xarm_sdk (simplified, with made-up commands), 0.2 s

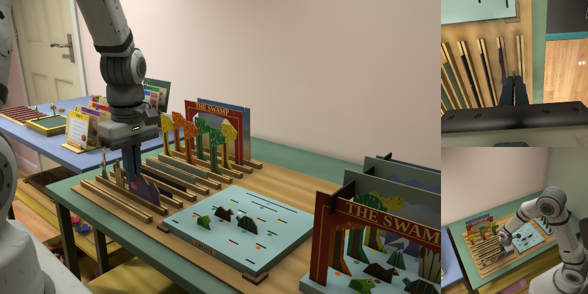R 406 222 89, 0 1 -100, -100 -3 0, 3. Base. Camera 21 -421 411, 67 66 -34, 70 -71 -1
arm.set_servo_cartesian([405.9, 222.2, 88.8, 180.0, 0.8, -88.3])
arm.set_gripper_position(21)
base.move(0.0, 0.0, 0.0)

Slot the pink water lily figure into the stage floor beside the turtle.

arm.set_servo_cartesian([415.3, 154.2, 88.1, 180.1, 0.4, -88.3])
arm.set_gripper_position(0)
